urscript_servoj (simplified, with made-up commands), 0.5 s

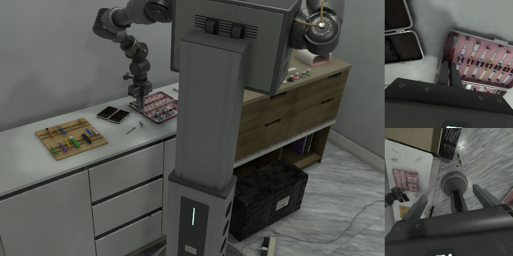R joints 140 -10 -132 102 -31 39 -156, 456 14 1273, 0 0 -100, 0 -100 0, 110. L joints 35 61 -80 77 -46 -15 -13, 358 520 793, 0 -1 -100, 93 -37 0, 5. Torso joints 925. Base. Camera -1187 -377 1828, 78 31 -54, 41 -91 6
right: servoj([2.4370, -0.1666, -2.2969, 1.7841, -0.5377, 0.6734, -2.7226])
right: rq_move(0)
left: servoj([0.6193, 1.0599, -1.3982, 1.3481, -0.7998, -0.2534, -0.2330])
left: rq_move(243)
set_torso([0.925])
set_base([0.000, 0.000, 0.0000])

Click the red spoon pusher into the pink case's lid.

left: servoj([0.6201, 1.0589, -1.3981, 1.3481, -0.8026, -0.2572, -0.2317])
left: rq_move(208)
set_base([0.000, 0.000, -0.0004])
